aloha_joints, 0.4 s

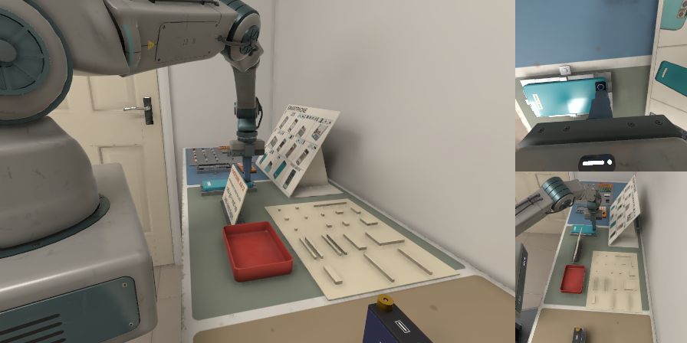R joints -26 72 33 62 -38 56 -14, 556 435 43, 0 0 -100, 97 -26 0, 0. Torso joints 600. Base. Camera 148 -350 323, 48 83 -29, 87 -49 1
[-0.447, 1.254, 0.571, 1.083, -0.669, 0.976, -0.247, 0.00, 0.600, 0.000, 0.000, 0.000]

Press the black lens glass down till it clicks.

[-0.451, 1.265, 0.567, 1.076, -0.671, 0.970, -0.248, 0.00, 0.600, 0.000, 0.000, 0.000]
